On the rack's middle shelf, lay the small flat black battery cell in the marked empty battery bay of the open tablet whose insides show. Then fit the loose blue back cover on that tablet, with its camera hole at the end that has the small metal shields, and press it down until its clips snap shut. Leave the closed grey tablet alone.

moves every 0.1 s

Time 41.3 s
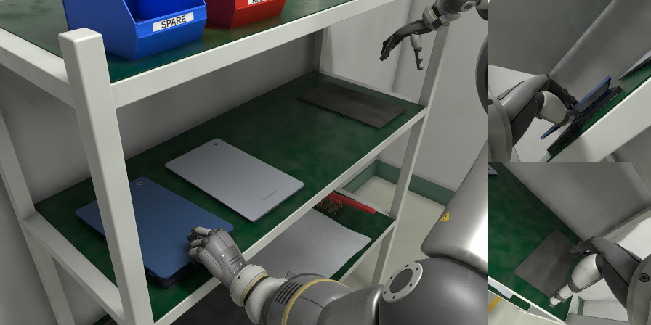C535 R598602510500600500426500567081t513490603i518589604m503590605r489590602l476588586e694558505 L478635380433549556532587462007t512474604i521455607m505454603r492464547l482465543e537575300

L501499498t500508500i500482498m500490502r500501503l500501504
L503500497i499491499r500501506
L506500495t500502500i499499501r500501504l500500502
L508500493r500501504l500500501
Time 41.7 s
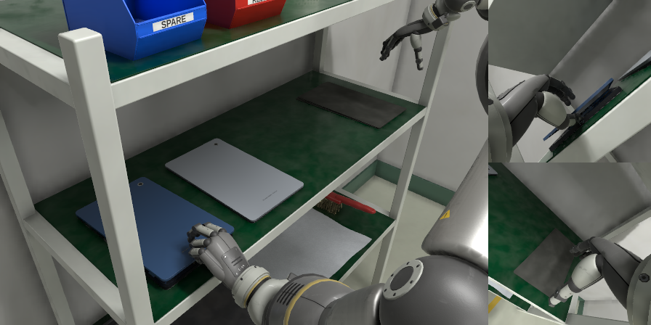C535 R598602510500600500426500567081t513490603i518589604m503590605r489590602l476588586e694558505 L479635378433549556532587462025t512480604i520441605m505444605r492466553l482467547e537574300

L508500493t500500501m500499500r500500502l500500501
L508500493i500501500
L508500493t500498500r500500501l500500501
L508500493t500498500l500500501
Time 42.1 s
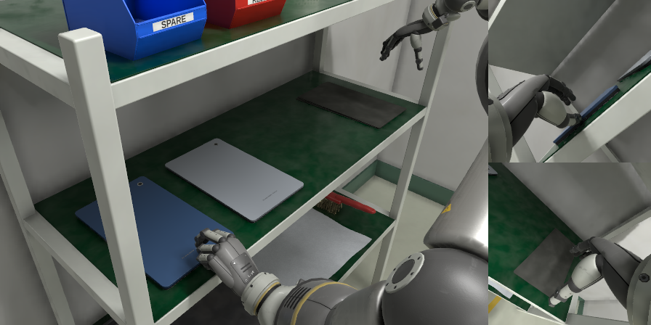C535 R598602510500600500426500567081t513490603i518589604m503590605r489590602l476588586e694558505 L483635375433549556532587462024t512480605i520443605m505443605r492466555l482467548e536571299

L507501494t500498500l500500501
L504500496l501501502
L502500498
Ll501500501
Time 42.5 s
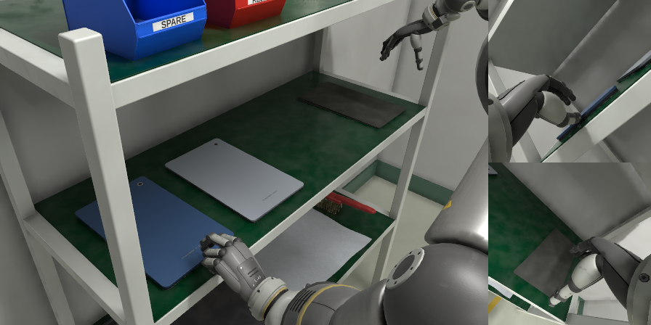C535 R598602510500600500426500567081t513490603i518589604m503590605r489590602l476588586e694558505 L485635373433549556532587462023t513478605i520443605m505443605r492466555l482467550e536569299

hold
hold
L499498504500498497500
L499495508499496494500
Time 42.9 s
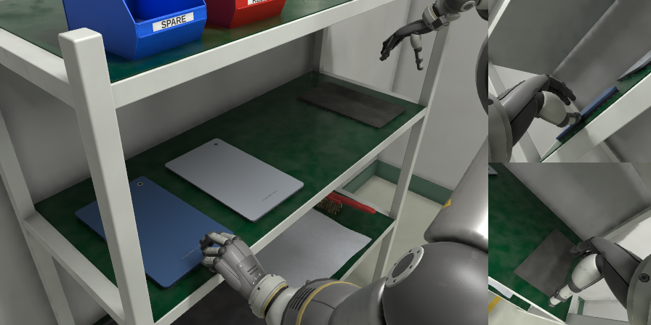C535 R598602510500600500426500567081t513490603i518589604m503590605r489590602l476588586e694558505 L485634374433551554535586463022t513478605i520443605m505443605r492466556l482467550e536569299

L499492513499494490500
L499490516498492486500
L498489517498491485500
L497490517498490485500
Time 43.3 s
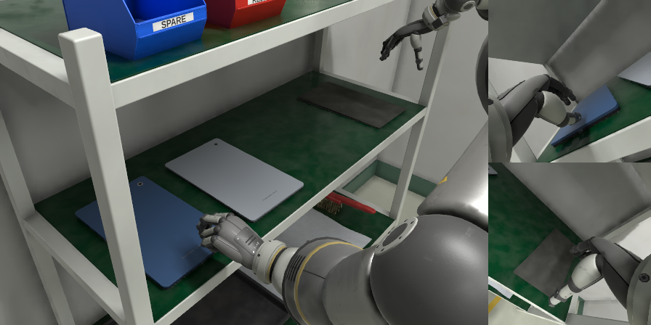C535 R598602510500600500426500567081t513490603i518589604m503590605r489590602l476588586e694558505 L484630381439565545556575466022t513478605i520443605m505443605r492466556l482467550e533563300

L493492516497490485500
L488495514496491485500
L484499512495491485500
L481501511495491485500
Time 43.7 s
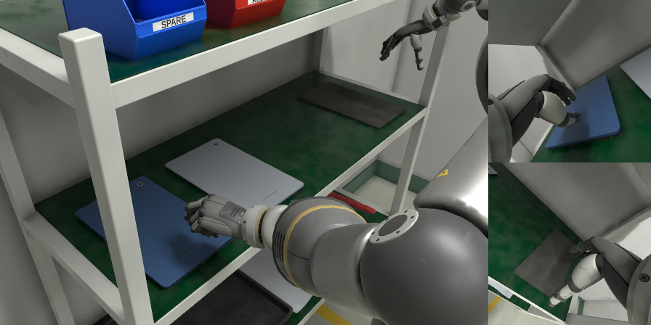C535 R598602510500600500426500567081t513490603i518589604m503590605r489590602l476588586e694558505 L479629387450581532576558471022t513478605i520443605m505443605r492466556l482467550e531563301

L479502511495491485500
L479502510494491485500
L479502510494491485500
L479503510494491485500
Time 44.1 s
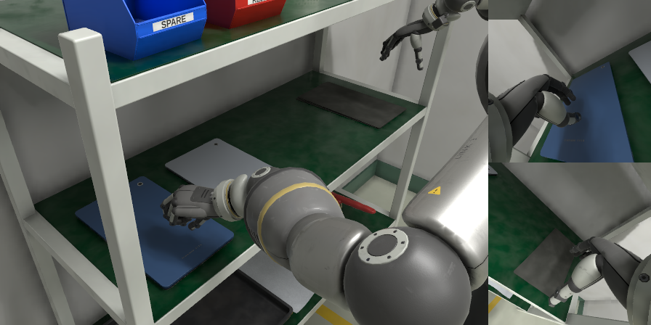C535 R598602510500600500426500567081t513490603i518589604m503590605r489590602l476588586e694558505 L470630391466592519590537479022t513478605i520443605m505443605r492466556l482467550e530571305

L479503510495491485500
L479503510495491485500
L479503511494491485500
L480503511494491485500
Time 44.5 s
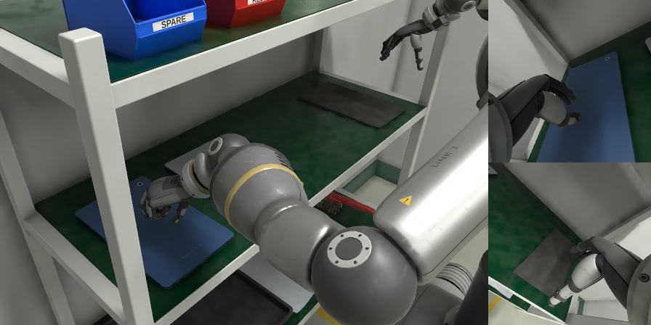C535 R598602510500600500426500567081t513490603i518589604m503590605r489590602l476588586e694558505 L461632395487599508598514490022t513478605i520443605m505443605r492466556l482467550e526581316

L479503510495491485500
L479504510495492486500
L481505508496494489500
L483507505497496493500
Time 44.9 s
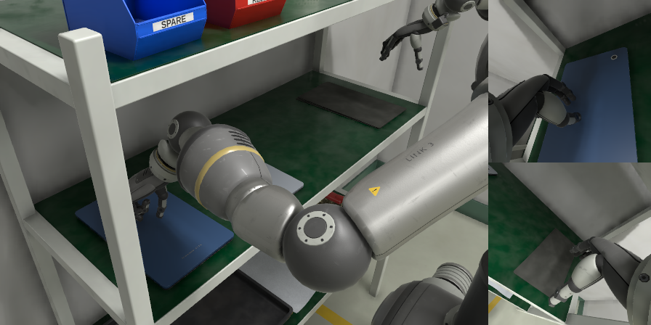C535 R598602510500600500426500567081t513490603i518589604m503590605r489590602l476588586e694558505 L453634399505600501600495500022t513478605i520443605m505443605r492466556l482467550e520587331

L487507502
L491507501
L495507500500500500500e499499504
L498507500
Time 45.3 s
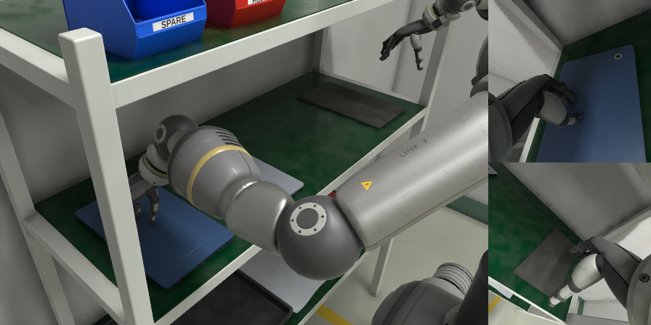C535 R598601510500600500426500567081t513490603i518589604m503590605r489590602l476588586e694558505 L450637400507600500600493501022t513478605i520443605m505443605r492466556l482467550e519588336

L500506499
L501507500500500501500
L502508500499500506500
L503508499499500511500
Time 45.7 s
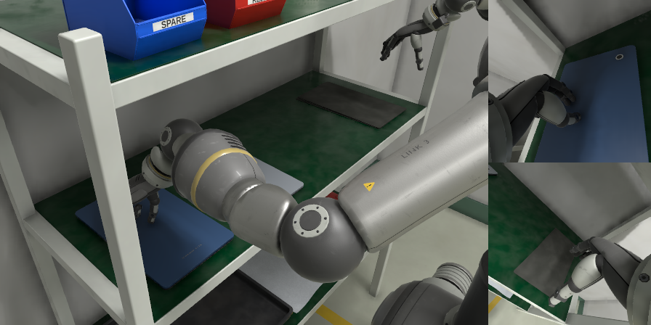C535 R598602510500600500426500567081t513490603i518589604m503590605r489590602l476588586e694558505 L450637400500600500600500501022t512478605i520444605m505444605r492466556l482467550e520588336

L504510499500500509500
L503514499500500505500
L502518498
L501521498
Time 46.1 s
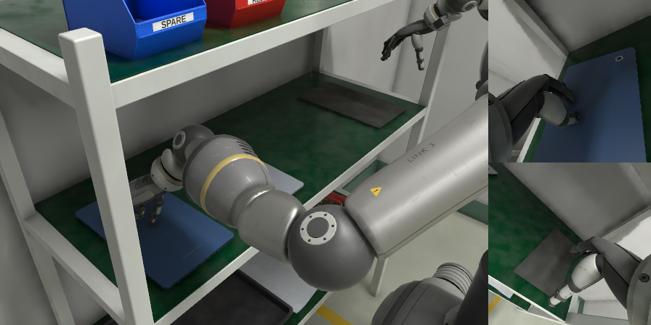C535 R598602510500600500426500567081t513490603i518589604m503590605r489590602l476588586e694558505 L450638400493600501600507501020t512477604i520443605m505444605r492466556l482467550e521589334

L501522498
L501524497
Lt501503501
Lt501503502
Lt501504502
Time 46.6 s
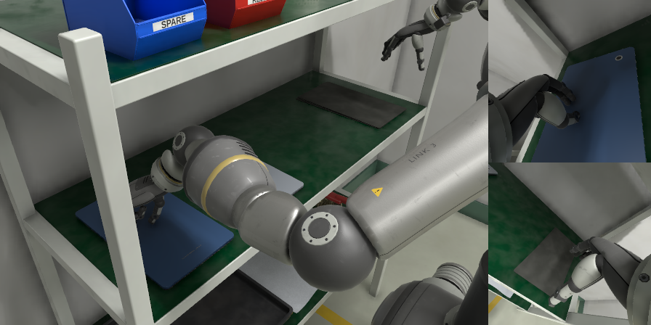C535 R599602510500600500426500567081t513490603i518589604m503590605r489590602l476588586e694558505 L451638400493600502600507501020t513476603i520443605m505444605r492466556l482467550e521589333

hold
Lt500505503
hold
L500522498t500509503i500497500m500496500
L500512499t501514502i500493500m500493500
L500500499t501520501i500490500m500490500
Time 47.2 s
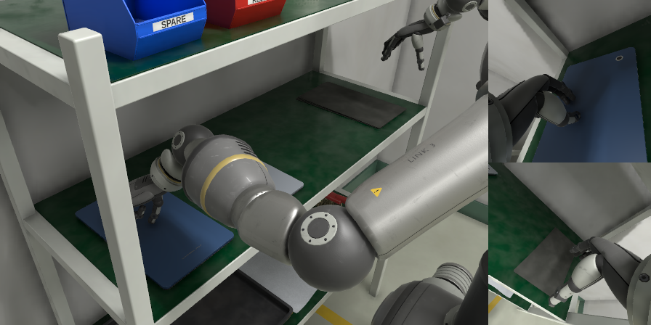C535 R598602510500600500426500567081t513490603i518589604m503590605r489590602l476588586e694558505 L450637399494600501600506501024t513477604i520440605m505440605r492466556l482467550e521589333

L505487502499501502500t500526500i500489500m500489500
L515476504500503505500t500528498i500489500m500489500
L527475507501507509500t499509499i500491500m500491500
L538484510501510512500t499498500e507491476
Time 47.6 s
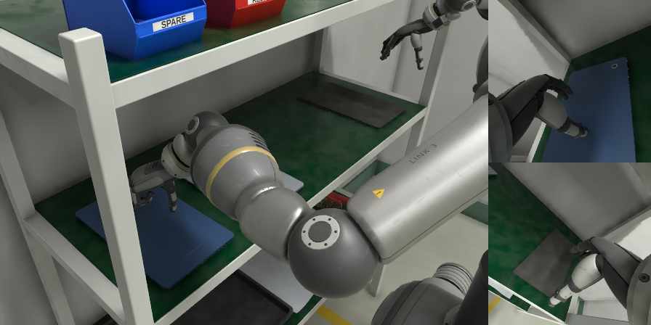C535 R598601510500600500426500567081t513490603i518589604m503590605r489590602l476588586e694558505 L456629401487599502599513496064t514504604i520427605m505427605r492466556l482467550e522587328

L542489512502511513500t499493500
L543489513502511513500
L544489513502511512500t500498500
L542489512502511512500
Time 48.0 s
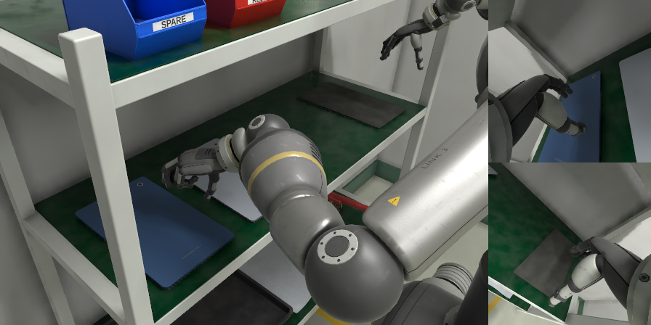C535 R598601510500600500426500567081t513490603i518589604m503590605r489590602l476588586e694558505 L475624407468594508592533480060t513497604i520425605m505425605r492466556l482467550e525585320

L538491510502510511500
L531493508502508509500
L517496505501505505500
L505499502
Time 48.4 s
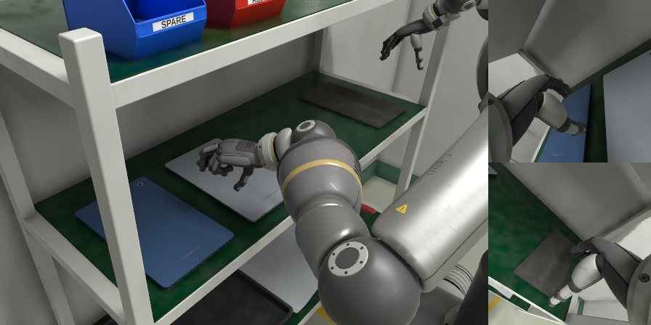C535 R598601510500600500426500567081t513490603i518589604m503590605r489590602l476588586e694558505 L488620411457589515584546471060t513497605i520425605m505425605r492466556l482467550e528586317

hold
hold
L500501500
hold
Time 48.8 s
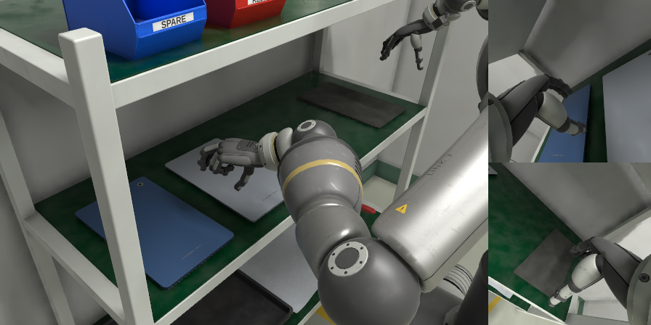C535 R598601510500600500426500567081t513490603i518589604m503590605r489590602l476588586e694558505 L488620411457589515584546470060t513497605i520425605m505425605r492466556l482467550e528586317

hold
hold
L500501500
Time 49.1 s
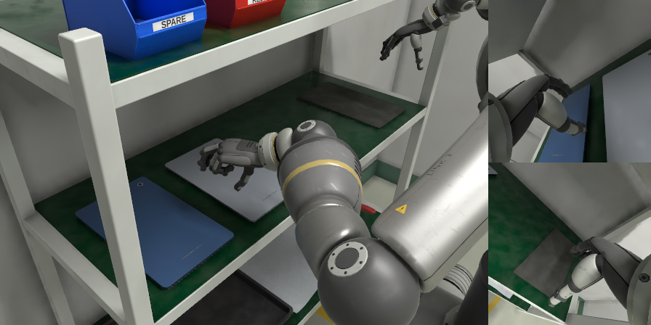C535 R598601510500600500426500567081t513490603i518589604m503590605r489590602l476588586e694558505 L488620411457589515584545470060t513497605i520425605m505425605r492466556l482467550e528586317

hold
hold
L500501500
done
